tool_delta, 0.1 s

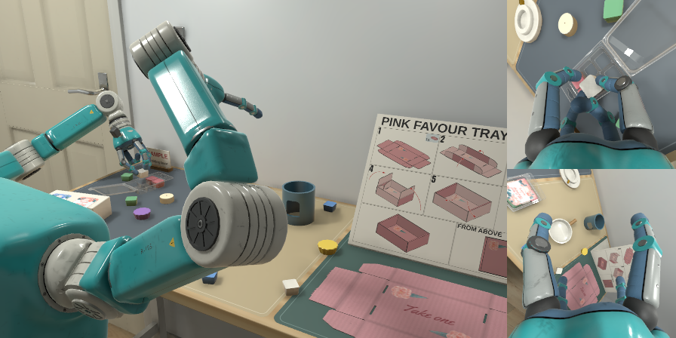R -66 229 852, 31 67 67, 95 -28 -15, 126, tips 0 -73 123, 72 0 123, 0 72 123, -72 0 123. L -333 487 1317, 43 81 -40, -68 -1 -74, 21, tips 0 17 124, 28 0 123, 0 -17 123, 17 0 79. Base. Camera 540, -1 35 94, 100 2 0

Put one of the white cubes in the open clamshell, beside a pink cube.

R500500500 L495499507499500502485t500493497i500500500m500510495r500500500
